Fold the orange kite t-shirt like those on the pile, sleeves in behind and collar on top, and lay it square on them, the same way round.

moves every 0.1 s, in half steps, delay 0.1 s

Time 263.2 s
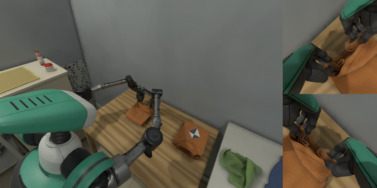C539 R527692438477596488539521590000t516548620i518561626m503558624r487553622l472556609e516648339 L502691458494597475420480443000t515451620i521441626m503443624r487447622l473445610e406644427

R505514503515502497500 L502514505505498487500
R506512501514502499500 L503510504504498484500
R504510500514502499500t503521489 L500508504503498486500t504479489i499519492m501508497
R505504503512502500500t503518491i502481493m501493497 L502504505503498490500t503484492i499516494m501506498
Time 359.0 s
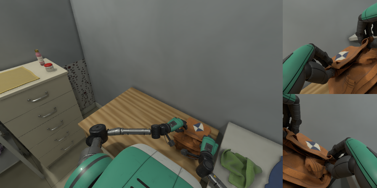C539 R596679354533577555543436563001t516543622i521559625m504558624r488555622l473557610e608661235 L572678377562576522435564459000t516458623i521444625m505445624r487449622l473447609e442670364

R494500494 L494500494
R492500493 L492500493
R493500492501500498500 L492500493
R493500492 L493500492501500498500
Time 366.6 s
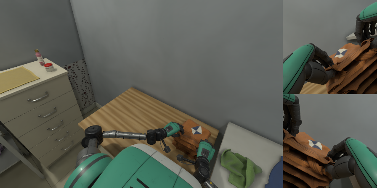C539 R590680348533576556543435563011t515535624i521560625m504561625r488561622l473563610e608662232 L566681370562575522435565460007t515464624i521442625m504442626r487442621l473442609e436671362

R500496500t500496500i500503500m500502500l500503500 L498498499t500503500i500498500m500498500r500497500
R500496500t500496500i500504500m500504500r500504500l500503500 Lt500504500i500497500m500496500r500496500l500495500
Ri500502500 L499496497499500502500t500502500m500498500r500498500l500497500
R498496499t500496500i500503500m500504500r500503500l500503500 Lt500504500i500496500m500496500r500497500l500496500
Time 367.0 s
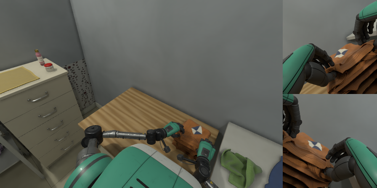C539 R591680348533576556543435563020t515530624i521565625m504565625r487565622l473567610e608662232 L565680370562576522435565460016t515469624i521438625m504438625r487437621l473435609e436670362

R498496499499500502500r500502500l500503500 Lt500502500i500498500m500498500l500498500
R499496497t500496500i500503500m500503500r500503500l500504500 L498498499t500504500i500497500m500496500r500496500l500497500
R497496496497500501500i500503500r500503500 L497496498499500502500t500502500m500498500r500498500
R497496494t500497500i500503500m500503500r500503500l500503500 L494496494t500504500i500496500m500496500r500496500l500496500
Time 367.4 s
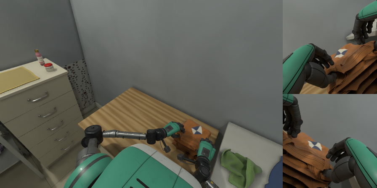C539 R590679348533577555543436564027t515526624i521568625m504568625r487569622l473571610e608661232 L565680370561576522435564460023t515472624i521435625m504434625r487434621l473432609e435670362

R495496493t500497500i500503500m500503500r500503500l499503500 L490496492t500502500i500498500m500498500r500498500l500498500
R494498490499500502500t500497500i500503500m500503500 L489498491499500502500t500504500i500496500m500497500r500497500l500496500
R491498488t500497500i500503500m500503500r500503500l500503500 L489498491i500498500l500498500
R491496488497500501500 L489496491499500502500t500503500i500497500m500497500r500497500l500497500
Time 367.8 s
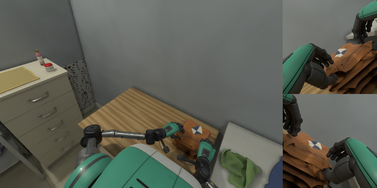C539 R589679346532578554544437564033t515523624i521571625m504571625r487571622l472574610e609661232 L563680368560577521434563459029t515475624i521431625m504431626r487431622l473429609e434669362

R491496488t500498500 L487496490
R491496491 L489496491499500502500t501502500i500498500m500498500r500498500l500498500
R490496490499500502500 L489496491496500503500i500498500m500498500r500498500l500498500
R491496491495498504500 L490494492495500504500
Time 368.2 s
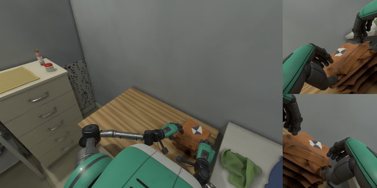C539 R587678344532578553544438565037t515521624i521573625m504573625r487573622l473575610e609661231 L560679366559578520433562458034t515478624i521428625m504428626r487428622l472426609e432668362

R491494491492498507500 L489494491495500509500t500501500
R489492491491496509500 L490492490494502510500
R489490491492496507500 L490492490494502510500
R489490491492496507500 L490490490493500508500
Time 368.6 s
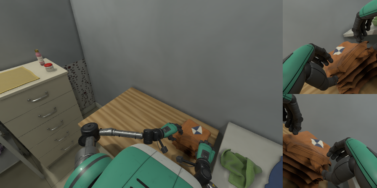C539 R585677342527583550545444569037t515521624i521573625m504573625r487573622l473575610e609659230 L558678364555582517430556456036t515478624i521427625m504427626r487427622l472425609e432666363

R490488492492496507500e505480498 L490490490493500508500t500501500
R490488492491496509500 L491488491494502510500
R492488493491496509500 L493488492494502510500
R496486495492496507500 L497486494492500510500
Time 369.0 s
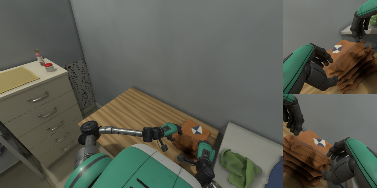C539 R583675340521587545546451574037t515521624i521573625m504573625r487573622l473575610e610656230 L556676362549586513426549454037t515479624i521427625m504427626r487427622l472425609e432663364

R497486496492496507500 L498486495492500510500
R498484499490494510500 L501486498491498511500
R502484501489494512500 L503484499490498513500
R503484502486494513500 L504482500490498513500
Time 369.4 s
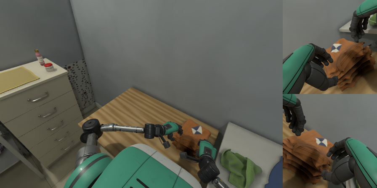C539 R582672340513592538546461579037t515521624i521573625m504573625r487573622l473575610e610653231 L556673361541591507423539450037t515479624i521427625m504427626r487427622l472425609e436660366

R504482505486492513500r500499500l500499500 L506480501490498513500i500501500m500501500e528480511
R504480505488492514500t501505500i500498500m500499500 L508480502490498513500t500499500
R506478506489494512500t500501500i500499500 L508478502490498515500t500500501r500501500l500501500
R506478506487494511500t500503500i500498500 L508476502490498515500t500499500
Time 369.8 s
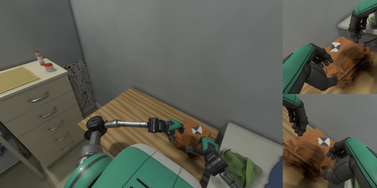C539 R583668340502596529546473585033t515523624i521571625m504572625r487572622l473575610e611650232 L557669362532595500420527447036t515479624i521428625m504428626r487427622l472425609e443657368

R507476508487492511500t500499500m500498500r500499500 L509474505490496513500t500498500i500501500m500501500r500502500
R509474509488492514500t500503500m500499500l500499500 L510474506490496513500l500501500
R510474510488494514500t500500501i500499500m500498500r500498500 L512474507488498514500t500498500i500502500m500502500r500502500l500502500
R511474513489494512500t500503500i500498500m500499500l500498500 L515472506488498514500t500496499i500502499
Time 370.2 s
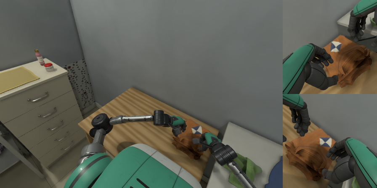C539 R584663342491598520543486589031t515525624i521570625m504571625r487571622l473574610e611647236 L559664362522597493419514443033t515477624i521429625m504429626r487429622l472427609e451653369

R511476513489494512500t500499500i500499500 L514472508490498513500t500499500i500501500
R507482508493496508500 L510482506
Ri500501500 L503492502
hold
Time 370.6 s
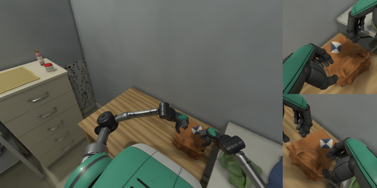C539 R586660344485598514541493591031t515524624i521569625m504570625r487570622l473573610e610645240 L561660363517598489419507442031t515476624i521430625m504430625r487430622l472428609e457650370

hold
R499514502499502497500
R500528504497504496500e500500500
R499532506497506496500
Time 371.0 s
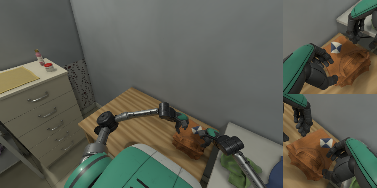C539 R585662344487598514542493591031t515524624i521570625m504570625r487570622l473572610e610646240 L561660363517598489419507442031t515476624i521430625m504430625r487430622l472428609e456650370

R502528505500506496500
R498530503500506496500
R499530502498506495500
R499528502498508495500
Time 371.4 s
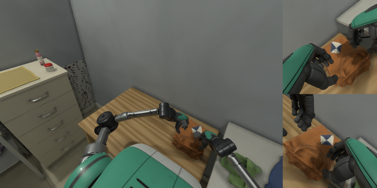C539 R586669345490599513545492589031t515524624i521570625m504570625r487570622l473572610e610647240 L561660363517598489419507442031t515476624i521430625m504430625r487430622l472428609e456650370

R499526502500506496500
R498526499
R498526499
R498526499500502500500
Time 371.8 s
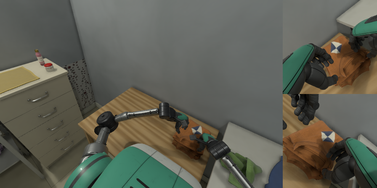C539 R586674345493599514548491587031t515524624i521570625m504570625r487570622l473572610e610649241 L561660363517598489419507442031t515476624i521430625m504430625r487430622l472428609e456650370

R499526497
R497524496
R496520495
R496518495
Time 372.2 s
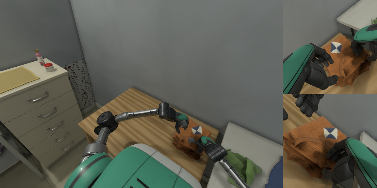C539 R585680344493599514549491587031t515524624i521570625m504570625r487570622l473572610e610652239 L561660363517598489419507442031t515476624i521430625m504430625r487430622l472428609e456650370

R497518494
R497518494
R495514493
R495512493
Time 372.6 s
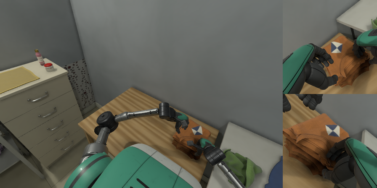C539 R584684343493599514549491587031t515524624i521570625m504570625r487570622l473572610e610653238 L561660363517598489419507442031t515476624i521430625m504430625r487430622l472428609e456650370

R497512494
R497510496
R497510496
hold
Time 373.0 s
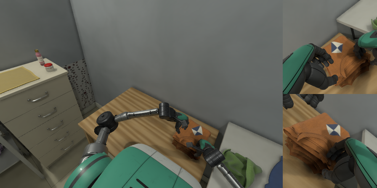C539 R584684343494599515549490587032t515524624i521570625m504571625r487570622l473572610e610654237 L561660363517598489419507442031t515476624i521430625m504430625r487430622l472428609e456650370

R497510496497500501500i500499500
Rm500498501
R497508496
R499504497
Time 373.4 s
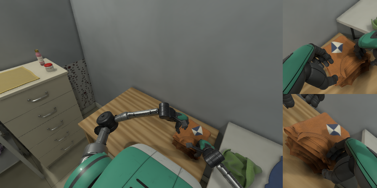C539 R584684342494599515548490587032t515524624i521570625m504571625r487570622l473572610e610654237 L561660363517598489419507442031t515476624i521430625m504430625r487430622l472428609e456650370

R498498499
R498488499m500498500e503488504
R498478499m500498500
R498470499
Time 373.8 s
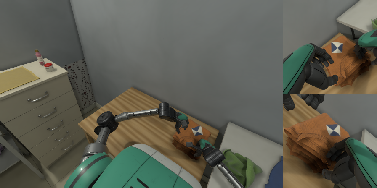C539 R583683342494599514549491587031t515524624i521570625m504569626r487570622l473572610e610653237 L561660363517598489419507442031t515476624i521430625m504430625r487430622l472428609e456651370

R497468501m500501500
R498468499502498501500
R499468497502496501500i500501500
R498468495502496501500
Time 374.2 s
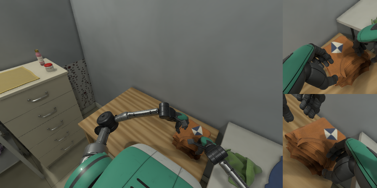C539 R583676342493599514548491587031t515524624i521569625m504570626r487570622l473572610e610650238 L561660363517598489419507442031t515476624i521430625m504430625r487430622l472428609e457651370

R498466492502496501500m500501500r500501500l499501500
R494462490502496501500
R495462488502496501500t500499500
R495460488502496501500
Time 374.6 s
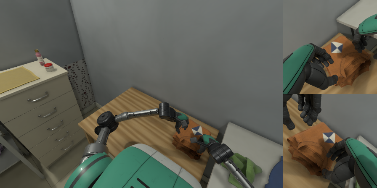C539 R582668340492598515545490589032t515523624i521570625m504571626r487571622l472573610e611647237 L561660363517598489419507442031t515476624i521430625m504430625r487430622l472428609e457651370

R495462488501496503500
R496474491e502486492
hold
hold
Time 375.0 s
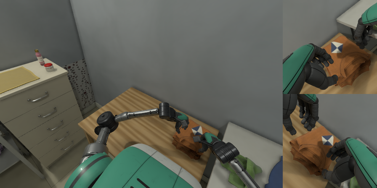C539 R582662338491598516544490589033t515523624i521570625m504571626r487571622l472573610e611645236 L561660363517598489419507442031t515476624i521430625m504430625r487430622l472428609e457651370

hold
R497494496t500497500i500503500m500503500r500503500l500503500 L489496496t500503500i500497500m500497500r500497500l500497500
R494490490501502498500 L478492495502498501500
R491486483t500495500i500505500m500505500r500505500l500505500 L472490493503498499500t500506500i500495500m500494500r500494500l500495500
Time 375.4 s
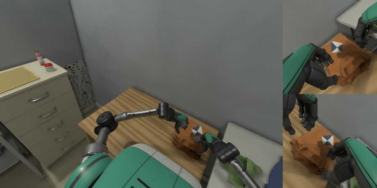C539 R581661338491598516544490589037t515521624i521573625m504573626r487573622l472576610e611644235 L559659363517598489419507441035t515478624i521428625m504428626r487428622l472426609e455650370

R491488483501502498500t500498500i500502500m500502500r500502500l500502500 L473490492503498499500t500502500i500498500m500498500r500498500l500498500
R492488486t500495500i500505500m500505500r500505500l500505500 L473492492503498499500t500506500i500494500m500495500r500495500l500494500
R492488486501502498500t500498500i500502500m500502500r500502500l500502500 L473492492t500502500i500498500m500498500r500498500l500498500
R493488484t500493500i500506500m500506500r500506500l500506500 L473490492502498501500t500506500i500494500m500494500r500494500l500494500
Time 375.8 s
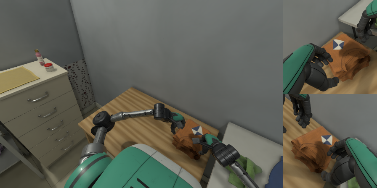C539 R580659335492598517545489589044t515517624i521577625m504577626r487577622l472580610e611644234 L554658362518598491420509440044t515483624i521424625m504424626r487423622l472421610e451650370

R493488484501502498500t500498500i500502500m500502499r500502500l500501500 L473490492503498499500t500502500i500499500m500498500r500498500l500499500
R492488486t501493500i500507500m500506499r500506500l500506500 L473490492503498499500t500507500i500494500m500494500r500494500l500494500
R492488486t501498500i500502500m500502500r500502500l500501500 L473492494t500502500i500498500m500499500r500498500l500499500e473490499
R492488486499502497500t500493500i500506500m500507500r500507500l500506499 L473490494503498499500t500506500i500493500m500494500r500494500l500494499
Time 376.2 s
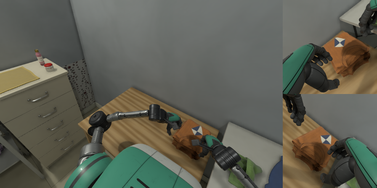C539 R578657331493598517546488588057t515511624i521583625m504583625r487583622l472586610e611642233 L547655360518598493421511439055t515488624i521418625m504418626r487418622l472415610e445649370

R492488486t500498500i500502500m500502500r500502499l500501499 L473490492t500501500i500498500m500498500r500498500l500499499
R490488485t500493500i500507500m500507500r500507499l501504499 L473490492503498499500t500507500i500493500m500493500r500493500l501494499
R493488484500502500500t500498500i500502500m500502500r500502500l500502500 L474492493t500502500i500498500m500498500r500498500l500498500
R493488484501502498500t500493500i500506500m500506500r500507500l500506498 L474492493502498501500t500507500i500494500m500493500r500493500l500494499
